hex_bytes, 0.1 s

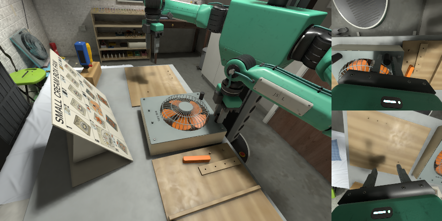R -48 286 794, 0 100 0, 65 0 -76, 58. L 243 402 433, 0 100 0, 10 0 -99, 28. Base. Camera 1302, 5 66 75, 100 -8 0

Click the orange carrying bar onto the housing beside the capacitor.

8008008008008008007967ED824797800800800BE1800800800
